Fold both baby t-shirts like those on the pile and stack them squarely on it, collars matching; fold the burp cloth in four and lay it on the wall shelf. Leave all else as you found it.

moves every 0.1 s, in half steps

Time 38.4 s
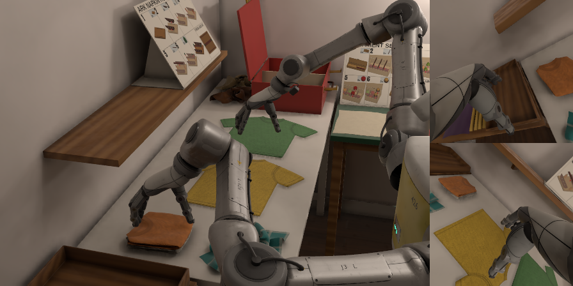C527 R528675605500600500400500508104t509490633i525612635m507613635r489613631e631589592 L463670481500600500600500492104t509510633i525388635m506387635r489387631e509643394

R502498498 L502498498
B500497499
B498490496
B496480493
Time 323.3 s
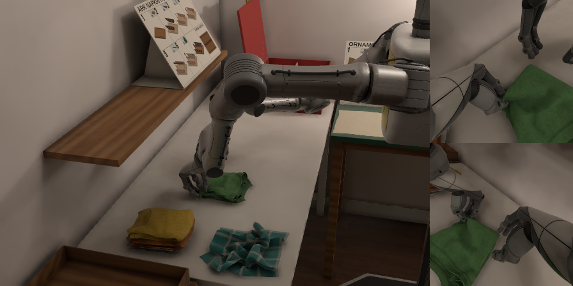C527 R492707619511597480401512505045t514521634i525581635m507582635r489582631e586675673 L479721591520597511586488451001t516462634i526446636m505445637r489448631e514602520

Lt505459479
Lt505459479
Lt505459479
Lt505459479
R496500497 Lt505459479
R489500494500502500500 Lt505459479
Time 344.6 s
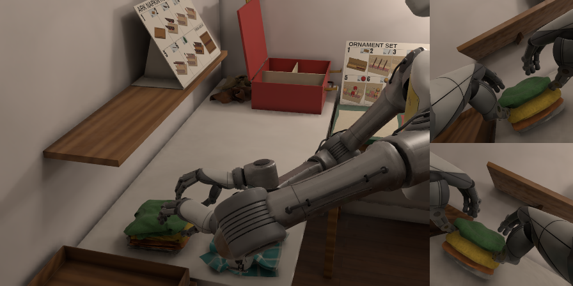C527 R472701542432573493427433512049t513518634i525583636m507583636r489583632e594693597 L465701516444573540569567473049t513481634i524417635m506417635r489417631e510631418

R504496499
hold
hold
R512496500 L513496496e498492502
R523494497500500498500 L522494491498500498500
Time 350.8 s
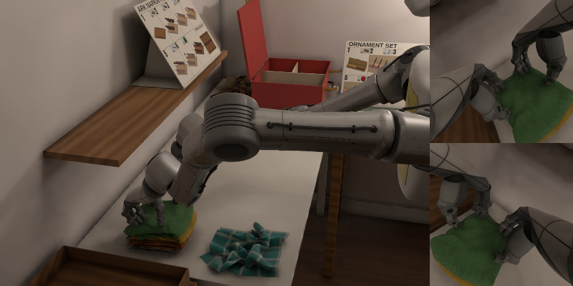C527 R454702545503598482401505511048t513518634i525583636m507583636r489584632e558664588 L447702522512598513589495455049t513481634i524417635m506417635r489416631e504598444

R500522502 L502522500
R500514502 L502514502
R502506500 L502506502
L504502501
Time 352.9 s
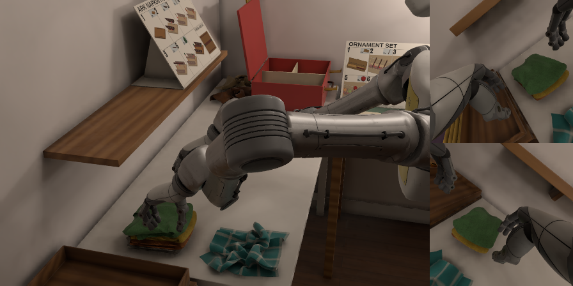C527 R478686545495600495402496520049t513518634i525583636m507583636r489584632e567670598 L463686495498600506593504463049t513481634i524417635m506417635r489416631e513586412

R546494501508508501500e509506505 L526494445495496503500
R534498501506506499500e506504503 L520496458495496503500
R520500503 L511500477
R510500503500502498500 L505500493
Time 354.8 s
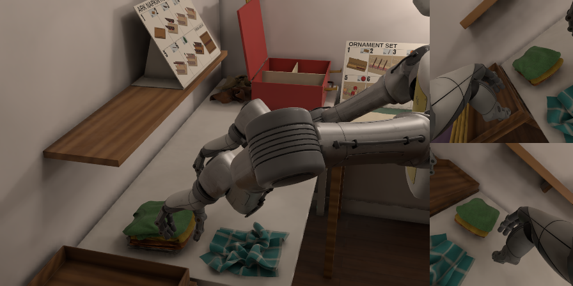C527 R494686548495600500403495525049t513518634i525583636m507583636r489584632e579672602 L476686488496600504594505465049t513481634i524417635m506417635r489416631e527587407

B453468499
B455469499
B461474500
B471480500
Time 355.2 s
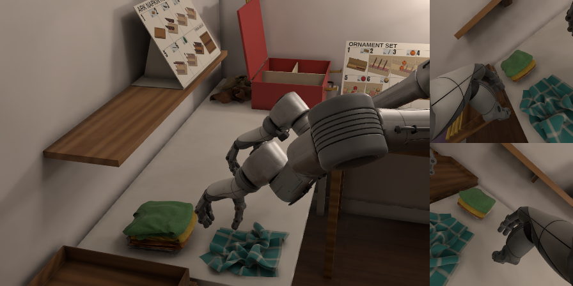C527 R517685555494600499403495525049t513518634i525583636m507583636r489584632e600672609 L498685496495600503594506465049t513481634i524417635m506417635r489416631e548587414

B485489500
hold
hold
hold
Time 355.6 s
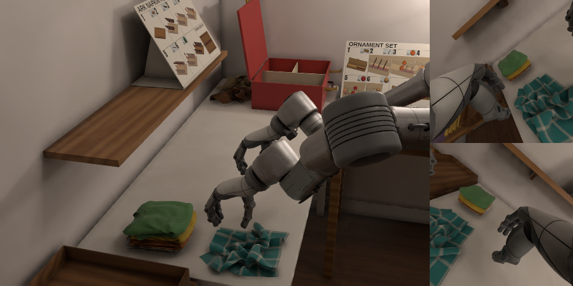C527 R520686557495600499403495525049t513518634i525583636m507583636r489584632e604672610 L502686497496600503594505465049t513481634i524417635m506417635r489416631e552588415

L506494499
hold
hold
hold
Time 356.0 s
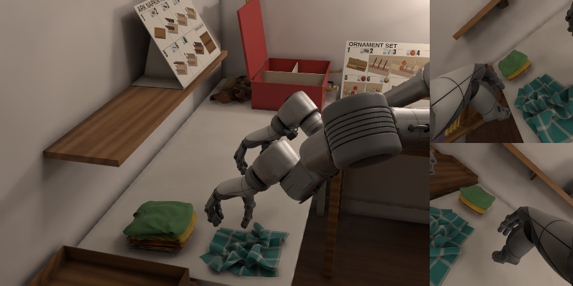C527 R521685557494600499403495525049t513518634i525583636m507583636r489584632e604672610 L502685497495600503594506465049t513481634i524417635m506417635r489416631e552587415

hold
hold
hold
R512498498500492500500t500503500i500497500m500497500r500497500 L498500512500506500500t501497500i500502500m500502500r500502500
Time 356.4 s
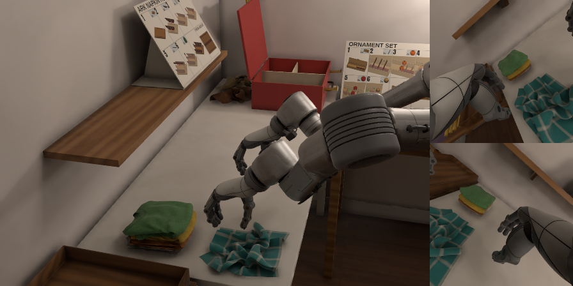C527 R521685557495600499403495525049t513518634i525583636m507583636r489584632e604672610 L502685497496600503594505465049t513481634i524417635m506417635r489416631e552587415

R519500495500484500500i500498500m500499500r500496500 L493504523500512500500t500499500i500501500m500501500r500504500
R527504492500476500500t501515498i499492499m500496499 L486508538498518502500t501490499i500504500m500503500
R532508488502470498500t500502500i500498500m500497500 L483510546498522502500t500498500i500501500m500501500r500501500
R537508483502464498500t500507498i500495499m500496499 L481512550500524502500r500501500
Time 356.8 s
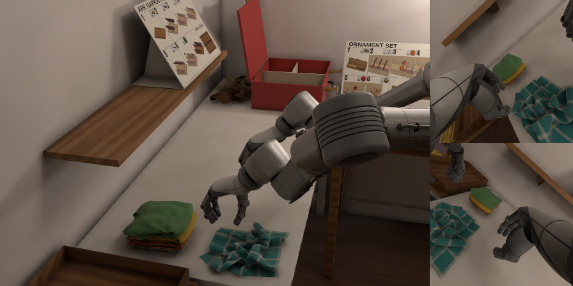C527 R525686555495600500401495509034t515528633i524577635m507580635r489580632e607673614 L499687503496600503589505454039t514475634i524420635m506419635r489420631e549589420

R535508483500464498500t499495500i501502500m500499500 L483514548500524500500t500502500i500501500m500502500
R531510482500464498500 L485514548500524500500
R529512484500464498500 L487514547500524502500
R527512482500464500500t500498501 L491516545500524502500
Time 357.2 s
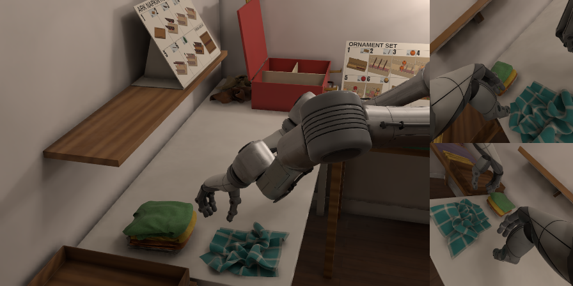C527 R531689551496600500402496483039t514523633i525578635m507578635r489580632e611673619 L495690513496600503579505439040t514477634i524421635m506421635r489421631e545591428

R523512483498464500500 L494516544500522500500e484514542
R521512483498464498500 L496516542502522500500e484516544
R519514482500464498500 L498516542502522500500e486518540
R517514478500464500500 L500518542500520500500
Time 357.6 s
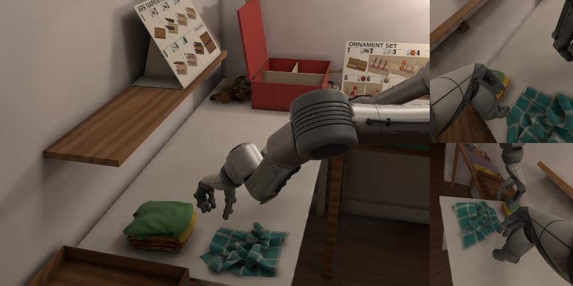C527 R536692547497600499409497458040t514523634i525578635m507578635r489580632e613671623 L494694522497600504568505427040t514477634i524421635m506421635r489421631e542594436

R516516476498464500500 L500518542500520500500
R514516476498464498500 L500516542500520500500
R512520473500464498500 L500518540500520500500
R510520473500466500500 L501520538500520500500
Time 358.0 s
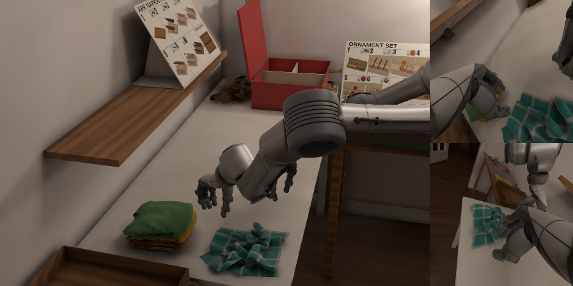C527 R538696542498600499423498436040t514523634i525578635m507578635r489580632e612669624 L493699531498600503557504418040t514477634i524421635m506421635r489421631e540597445

R510522473500466500500 L503522537500520500500
R508524475500464500500 L505522535500518500500
R506526475500464500500 L506522531500516502500
R501530476498464498500 L506526525500514502500
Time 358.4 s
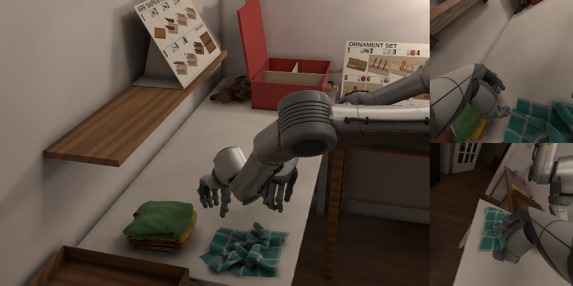C527 R539701536498600499442498419040t514523634i525578635m507578635r489580632e610667624 L494704538498600503545503411040t514477634i524421635m506421635r489421631e539601452

R499532478498464500500 L509528522500514500500
R497540479500464500500 L509532520500512500500
R497544479500466500500 L510534516500510500500
R498540484500472500500 L509530509500506500500
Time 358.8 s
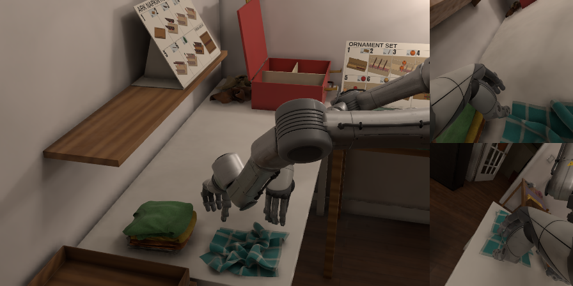C527 R539710532499600499465498407040t514523634i525578635m507578635r489580632e605665621 L495711542499600503537503407040t514477634i524421635m506421635r489421631e538607457

R500530488500480500500 L507520507502504500500
R499514494500490500500 L506510503
hold
hold
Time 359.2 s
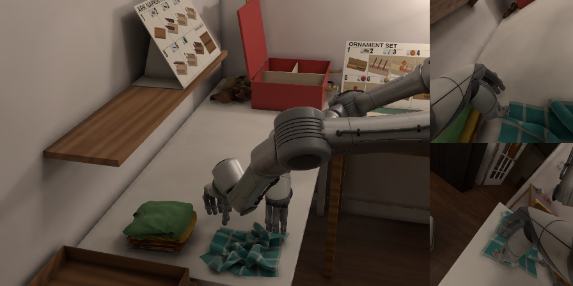C527 R538714530500600499473499404040t514523634i525578635m507578635r489580632e603664618 L496714543499600504535504407040t514477634i524421635m506421635r489421631e538611457

R504498501
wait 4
L502498498
hold
hold
hold
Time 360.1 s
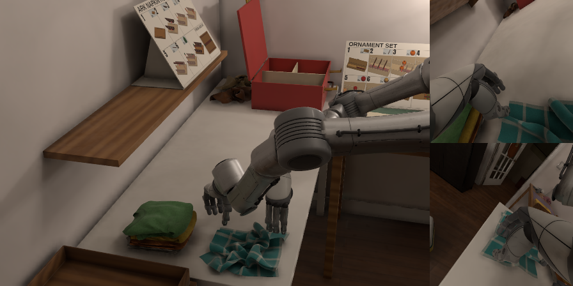C527 R538714530500600499473499404040t514523634i525578635m507578635r489580632e604665619 L496714543499600504536504407040t514477634i524421635m506421635r489421631e538611457

R502506500 L504504501
R502512500 L506512501
R504520499498500502500 L506522501
R504526501 L506526501
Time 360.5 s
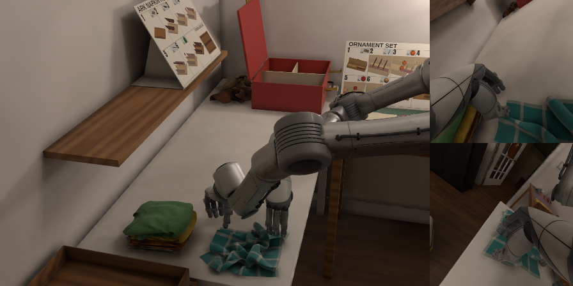C527 R538717530499600498473498404040t514523634i525578635m507578635r489580632e604666618 L496717543499600504536504407040t514477634i524421635m506421635r489421631e538613457

R504532501 L506528501
R502530500 L504530501
R502524500 L502524500
R502518500 L502518500
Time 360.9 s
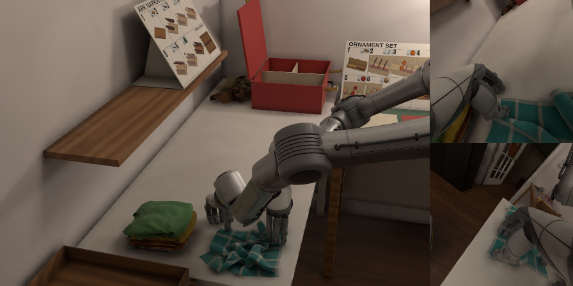C527 R538723530499600498473497404040t514523634i525578635m507578635r489580632e606669617 L496723543499600504536504407040t514477634i524421635m506421635r489421631e538619457

R502508500
hold
L502506500
hold
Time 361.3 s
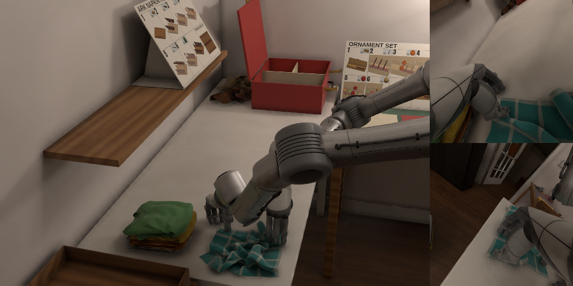C527 R538723530499600498473498404039t514523634i525578635m507578635r489580632e606669617 L497723543499600503536503407040t514477634i524421635m506421635r489421631e538619458

Rt500502500i500499500m500499500r500498500 Li500501500m500502500r500502500
Rt501505500i500496500m500496500r500494500 Lt501496500i500504500m500505500r500505500
Lr500505500
Ri500496500m500496500r500494500 Li501504500m500505500r500505500
Rt501505500i500496500m500496500r500494500 Li501504500m500505500r500505500
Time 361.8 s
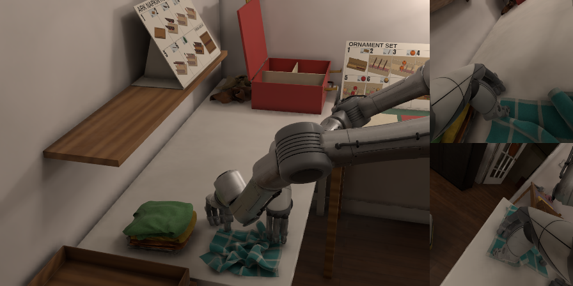C527 R538723530499600498473498404033t514525634i525574635m506574635r489573632e606669617 L497723543499600503536503407035t514477634i525425635m506427635r489426631e538619458

Rm500496500r500494500 Lt501496500i500504500m500505500r500505500
Rt501505500i500496500m500496500r500494500 Li500504500m500505500r500505500
Rt501506500i500496500m500496500r500494500 Lt501495500i500504500m500505500r500505500
Ri500496500m500496500r500494500 Lt501494500i500504500m500505500r500505500
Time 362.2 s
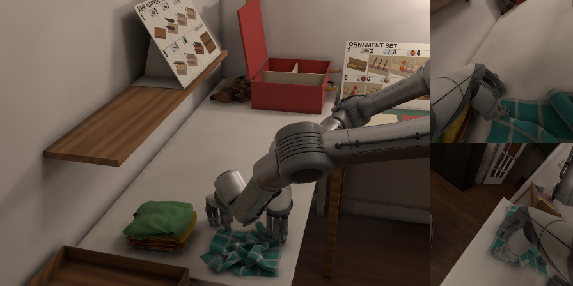C527 R538723530499600498473498404026t515527635i525569635m506569635r489566632e606669617 L497723543499600503536503407029t514476634i525430635m506433635r489433631e538619458

Rt501506499i500496500m500496500r500494500 Li500504500m500505500r500505500
Rt501506499i500496500m500496500r500494500 Lt501493500i500504500m500505500r500505500
Rt501506500i500496500m500496500r500494500 Lt501492500i500504500m500505500r500505500
Ri500496500m500496500r500494500 Lt501492500i500504500m500505500r500505500
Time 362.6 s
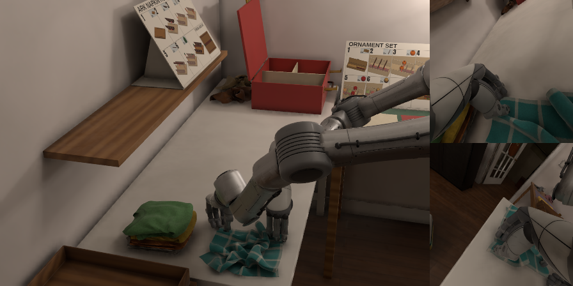C527 R538723530499600498473498404015t516533634i525565635m506564635r489558632e606669617 L497723543499600503536503407021t514474635i525435635m506440636r489439631e538619458

Rt501504500i500496500m500495500r500494499 Lt502491499i500505500m500505500r500505500
Rt501506500i500496500m500495500 Lt502490499i500505500m500505500r500505500
Rt501506500i500495500m500495500r500497500 Lt502490499i500505500m500505500r500505500
Rt501506500i500495500m500495500 Li500505500m500505500r500505500
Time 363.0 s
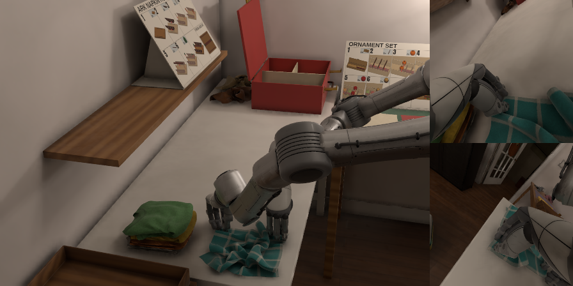C527 R538723530499600498473498404008t516536635i525560635m506559635r489552631e606669617 L496723543499600503536503407010t515469635i525440635m506445636r489445632e538619458

Rt501507500i499495500m500495500 Lt501493500i500505500
Rt500502500i499495500m500494500 Lt501493500i500505500
Rt500501499i500495499m500494499 Lt501492500i500505499
Rt502513497i499495498m500496498 Lt502491499
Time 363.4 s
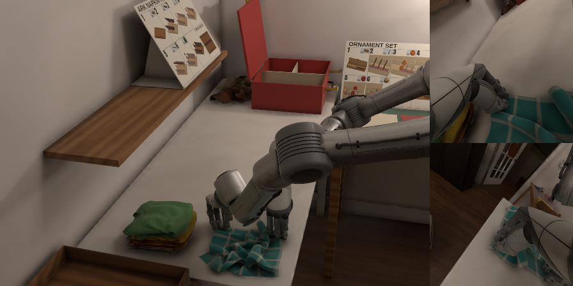C527 R538723530499600498473498404001t516537635i525554636m507554637r489551632e606669617 L497723543499600503536503407000t516463636i525447635m506449636r489449632e538619458

Rt504529489i497488494m499492495 Lt502490499
Rt506543480i495482490m499489493 Lt502490499
Rt506543476i495479488m499487492 Lt502490499
Rt506542477i494479489m498487493 Lm500502499
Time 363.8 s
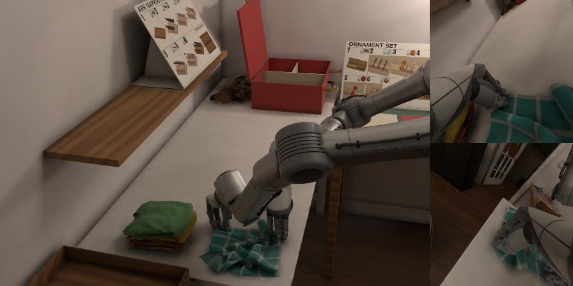C527 R538723530499600498473497404000t517543634i525554635m506554635r489551632e606669617 L497723543499600503536503407000t517460636i525449635m506448636r489449632e538619458

Rt506541477 Lt503477491i497508496m500506496
Rt506540478 Lt505462482i495516492m499511493
Rt505540478 Lt507454474i493522488m498514492
Rt505539478 Lt506456475m499514492
